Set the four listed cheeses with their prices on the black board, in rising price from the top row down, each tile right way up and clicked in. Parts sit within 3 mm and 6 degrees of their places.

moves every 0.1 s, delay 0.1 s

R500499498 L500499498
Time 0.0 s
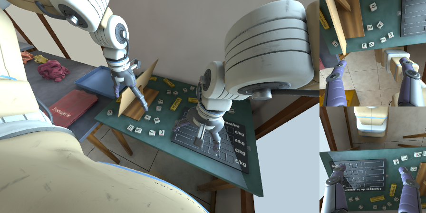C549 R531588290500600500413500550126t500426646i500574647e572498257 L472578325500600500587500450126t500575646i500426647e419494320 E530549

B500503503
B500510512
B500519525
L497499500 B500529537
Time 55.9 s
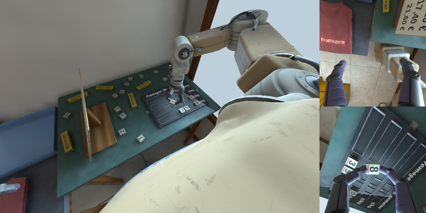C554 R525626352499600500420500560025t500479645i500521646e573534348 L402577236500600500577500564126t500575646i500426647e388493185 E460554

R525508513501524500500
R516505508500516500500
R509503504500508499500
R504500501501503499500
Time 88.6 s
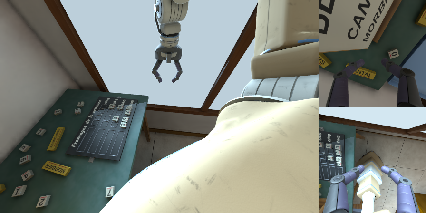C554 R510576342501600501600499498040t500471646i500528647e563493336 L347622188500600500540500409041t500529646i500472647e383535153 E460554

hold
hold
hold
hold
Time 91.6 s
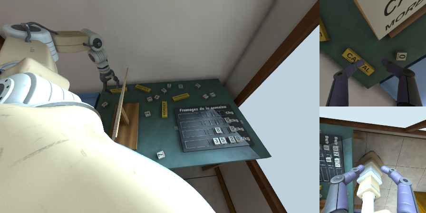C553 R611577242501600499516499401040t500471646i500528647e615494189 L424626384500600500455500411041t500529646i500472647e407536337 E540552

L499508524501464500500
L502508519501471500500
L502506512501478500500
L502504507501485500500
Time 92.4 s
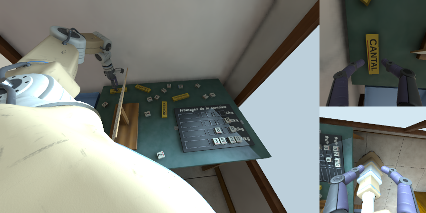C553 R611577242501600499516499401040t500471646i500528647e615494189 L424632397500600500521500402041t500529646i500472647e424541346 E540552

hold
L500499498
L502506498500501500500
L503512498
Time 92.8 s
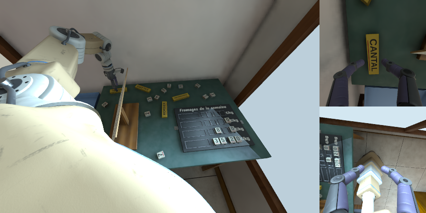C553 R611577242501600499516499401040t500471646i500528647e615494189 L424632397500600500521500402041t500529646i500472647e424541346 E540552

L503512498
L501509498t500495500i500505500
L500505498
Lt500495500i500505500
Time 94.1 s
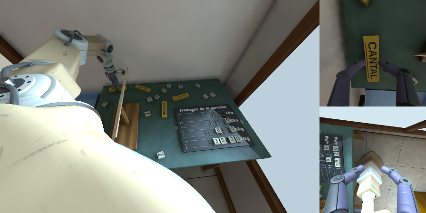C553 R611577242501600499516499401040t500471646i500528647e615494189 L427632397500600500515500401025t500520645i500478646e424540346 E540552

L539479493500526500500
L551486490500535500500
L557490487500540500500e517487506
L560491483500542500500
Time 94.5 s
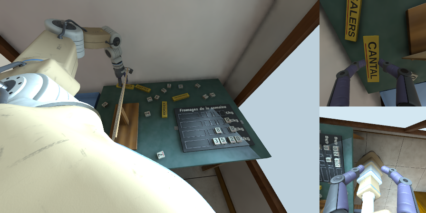C553 R611577242501600499516499401040t500471646i500528647e615494189 L444626394500600501474500403025t500520645i500478646e425536346 E540552

L561492480500542500500
L561495477499543500500
L560496476499543500500
L558497475500542500500
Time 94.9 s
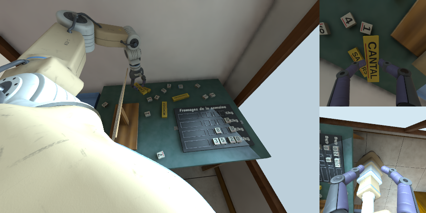C553 R611577242501600499516499401040t500471646i500528647e614494189 L470624386499600500421500439025t500520645i500478646e435532349 E540552

L560497472500544499500e540491502
L558498471499543499500
L557498470499543500500
L557499469500543500500
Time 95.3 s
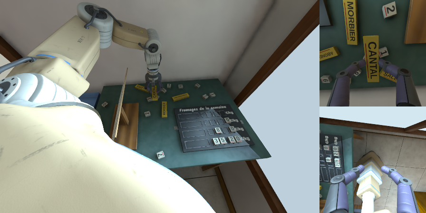C553 R611577242501600499516499401040t500471646i500528647e614494189 L496623374500600500400500501025t500520645i500478646e451528350 E540552

L556501467500543499500
L554502466500543499500
L552503465500543499500
L551504463500543500500
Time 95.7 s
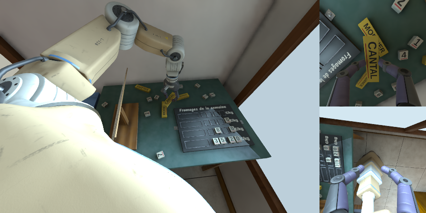C553 R611577242501600499516499401040t500471646i500528647e614494189 L523625358500600500427500568025t500520645i500478646e477528344 E540552

L548506462500542500500
L542508464500538499500
L532508470500530499500
L522506477500523500500e524511483
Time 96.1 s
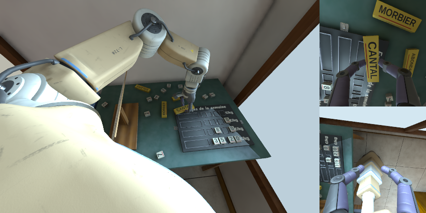C553 R611577242501600499516499401040t500471646i500528647e614494189 L540628344500600500471500596025t500520645i500478646e491530336 E540552

L513504484500515500500e515512489
L506501491500508499500e507505494
Le502503497
hold
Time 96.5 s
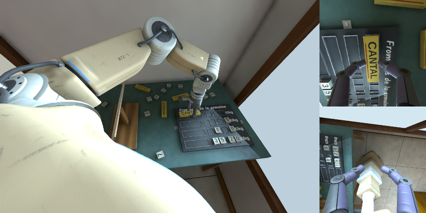C553 R611577242501600499516499401040t500471646i500528647e614494189 L546630338500600500491500600025t500520645i500478646e498533331 E540552

hold
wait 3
L498499500
L497499501
hold
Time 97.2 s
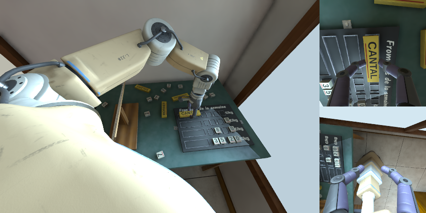C553 R611577242501600499516499401040t500471646i500528647e614494189 L546630338500600500491500600025t500520645i500478646e498533331 E540552

hold
hold
L498503500500501500500
L498508501
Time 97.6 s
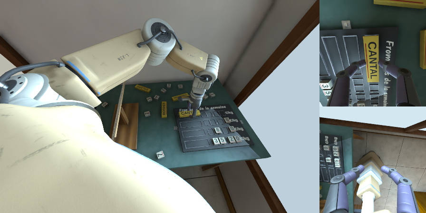C553 R611577242501600499516499401040t500471646i500528647e614494189 L546631339500600500491500600025t500520645i500478646e498534331 E540552

L499508500
L498506499t500470485i500547471
L498505500
L498506500
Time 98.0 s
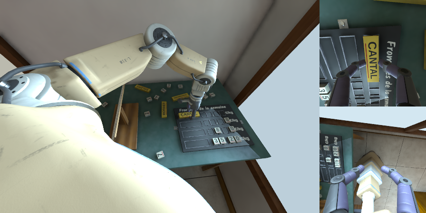C553 R611577242501600499516499401040t500471646i500528647e614494189 L546635339500600500491500600025t500520645i500478646e499536330 E540552

L498509500
L498511500
L497510500t500469484i500546473
L497510500
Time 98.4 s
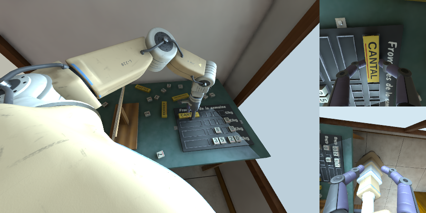C553 R611577242501600499516499401040t500471646i500528647e614494190 L546636340500600500491500600025t500520645i500479645e499538331 E540552

hold
hold
L498505500t500476489i500536482
L498500500t500492497i500514496
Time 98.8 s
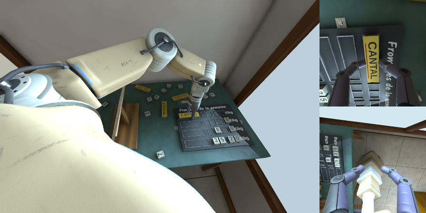C553 R611577243501600499516499401040t500471646i500528647e614494191 L546636340500600499491501600025t500520645i500478645e499538331 E540552

L498498499t500501500i500499500
L498495499t500503500i500498500
L498489499t500505500i500496500
L497483501i500498500
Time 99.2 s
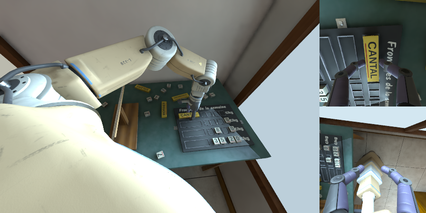C553 R611577242501600499516499401040t500471646i500528647e614494189 L546634339500600500491500600031t500523645i500475646e498536330 E540552

L489483508500497500500t500503500
L481486517500494500500t500503501i500498501
L470490528500491500500
L460492537500488500500t500502501
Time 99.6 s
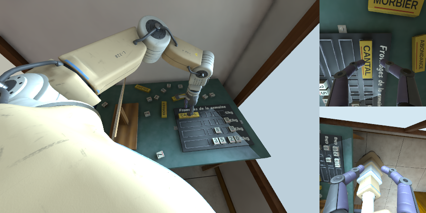C553 R611577242501600499516499401040t500471646i500528647e614494189 L541629344500600500485500599037t500527645i500473646e494533334 E540552

L453493543500486500500i500499500
L452493545500486500500t500501500
L451494545500485500500
L450494543500485500500
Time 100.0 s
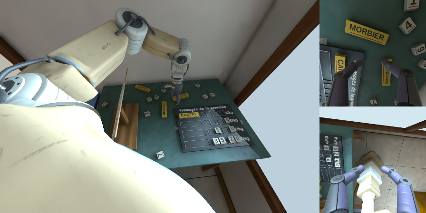C553 R611577242501600499516499401040t500471646i500528647e614494189 L522626363501600500465500594039t500528646i500472647e478530344 E540552

L448494544500485501500
L448494543500485501500
L448494540501485500500e477507505
L446494537501485500500e479510504
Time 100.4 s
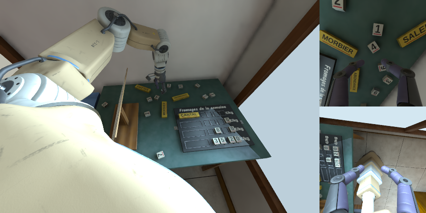C553 R611577242501600499516499401040t500471646i500528647e614494189 L496624385500600500442500581040t500529646i500472647e461531349 E540552

L443495533500485500500
L442496528500485500500
L438497522501485501500
L436498513501485501500
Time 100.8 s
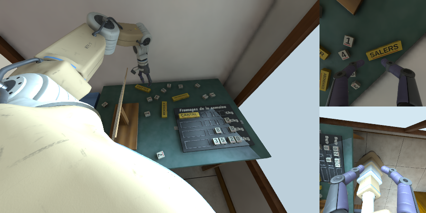C553 R611577242501600499516499401040t500471646i500528647e614494189 L475623397501600499427501568040t500529646i500472647e454534350 E540552

L434499502500484501500
L435499492500485500500
L437500481501485500500
L440501471501485501500
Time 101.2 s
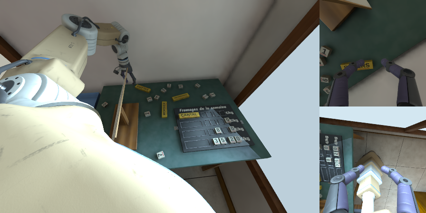C553 R611577242501600499516499401040t500471646i500528647e614494189 L442623396501600500411501546040t500529646i500472647e428534347 E540552

L446502462500484501500
L453502455500484500500
L461503447500485500500
L469505441499485500500
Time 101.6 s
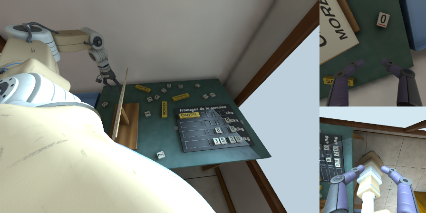C553 R611577242501600499516499401040t500471646i500528647e615494189 L423625381500600501404500527040t500529646i500472647e407536337 E540552

L477506437499484500500
L483506435499484499500e464508451
L488506434499485499500e471495453
Re499499502 L492505434499485500500e478483457
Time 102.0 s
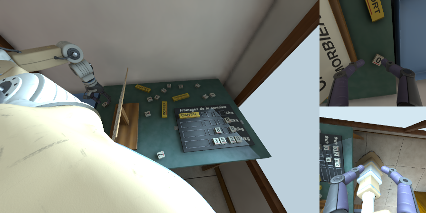C553 R612577242501600499516499401040t500471646i500528647e615494189 L414628354500600501400500503040t500529646i500472647e387542315 E540552

L496505436499485500500e484478461
L498505440499486499500
L500504451499489499500
L501503462499492499500
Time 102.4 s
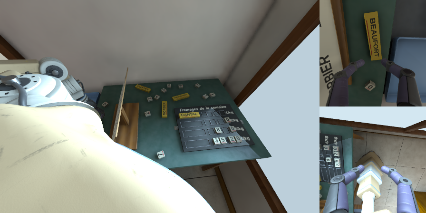C553 R612576242501600499516499401040t500471646i500528647e615493190 L411631326500600501402500480040t500529646i500472647e378534294 E540552

L501502475499495499500
L501501486500497500500
hold
hold
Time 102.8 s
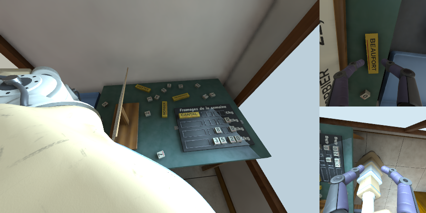C553 R612576242501600499516499401040t500471646i500528647e615493190 L412632319500600501403500474040t500529646i500472647e377534289 E540552

hold
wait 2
L501499498
hold
hold
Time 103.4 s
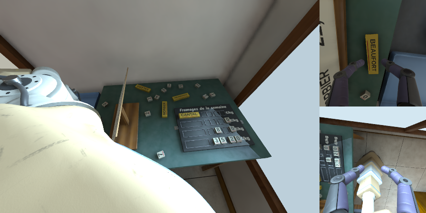C553 R612576242501600499516499401040t500471646i500528647e615493190 L412632319500600500403500475040t500529646i500472647e377534289 E540552

hold
L500506498
L500513497
L500513498
L499509499t500495500i500505500
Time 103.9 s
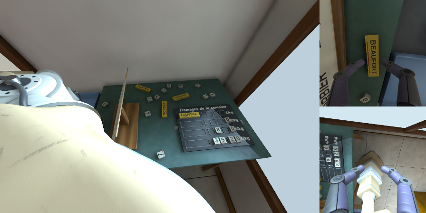C553 R612576242501600499516499401040t500471646i500528647e615493190 L412635319500600500403500475040t500529646i500472647e377535291 E540552

L500505499
Lt500495500i500505500
L500500498t500495500i500505500
Lt500495500i500505500
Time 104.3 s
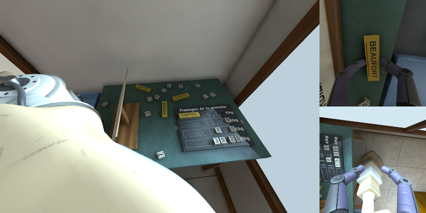C553 R612576242501600499516499401040t500471646i500528647e615493190 L412638319500600500403500475031t500524646i500476647e378536292 E540552

Lt500495499i500509498
Lt500483493i500527489
R498499499500499500500 L500497499t500471485i500542476
R491498502500496500500 L500489499t500468482i500545471e499499497
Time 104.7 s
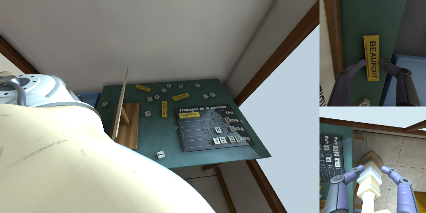C553 R612576242501600499516499401040t500471646i500528647e615493190 L412638319500600500403500475026t500521646i500478647e377536291 E540552

R482498506501491500500 L500481500t500468483i500546471
R469497511501485500500 L502477510500502499500
R460497515500480501500 L503478523500505500500i500547471
R456497517500478501500 L505485539500509500500
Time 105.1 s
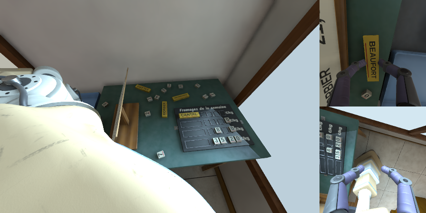C553 R601576247501600500532499405040t500471646i500528647e613492194 L412631322500600500403500477025t500520645i500478646e377534291 E540552

R456497517500479501500 L507491551500512500500e513499543
R464497513500483501500 L509493557500513500500e517500547
R472497509501486501500 L511493561500514500500e521506548
R483497504501491501500 L513492561501514501500
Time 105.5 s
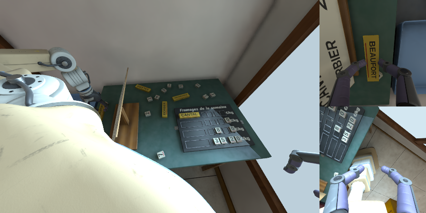C553 R585575253501600499558499419040t500471646i500528647e607488205 L416627345501600499400501495025t500520645i500478646e383534307 E540552

R492498501501495501500 L515492560501514501500
R497499499 L518493559501514501500
L523494559501515501500
R500499499 L530494555501514501500
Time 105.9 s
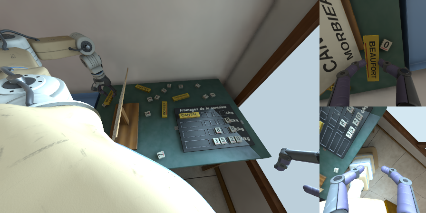C553 R581575254500600500564500423040t500471646i500528647e606487207 L423625372501600499401501516025t500520645i500478646e396538327 E540552

L538495548501514500500e555502539
L547496540501514501500e562493534
L553494533502514501500e565489529
L558494523502514501500e564490521
